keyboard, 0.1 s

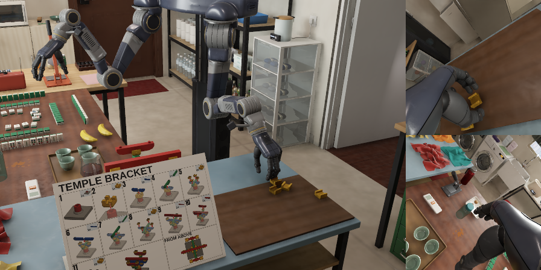R -588 519 1663, 0 100 0, -68 0 -73, 96, tips 15 -12 123, 21 106 124, 4 106 125, -13 107 122, -28 104 102. L 222 751 1308, 0 100 0, -59 0 80, 38, tips 15 -20 124, 23 -74 126, 7 -74 125, -10 -40 66, -22 -39 59. Base. Camera 837, 1 42 91, 100 -1 0

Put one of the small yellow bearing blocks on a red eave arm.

L> d11 f7
